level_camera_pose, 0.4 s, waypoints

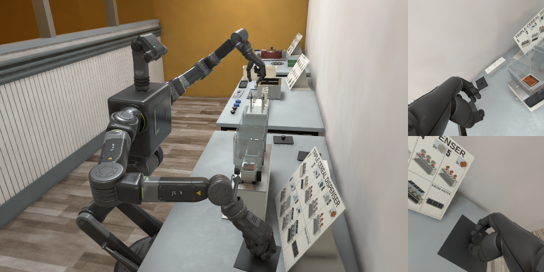R 126 658 679, 0 100 0, 93 0 -37, 15, tips 15 32 124, 24 62 125, 6 63 125, -10 43 56, -22 41 51. L 240 379 1558, -12 99 2, -95 -12 28, 23, tips 15 -27 124, 24 -66 125, 6 -66 125, -10 -40 66, -22 -39 60. Base. Camera 831, -2 40 92, 100 4 0
R532664420500600500593500463015t500500500i500500500m500500500r500500500l500500500 L560595639488599502405488528023t500500500i500500500m500500500r500500500l500500500 B500500500

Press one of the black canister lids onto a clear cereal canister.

R534631440500600500594500466001t501512496i499493498m500493497l501499501 L560595640
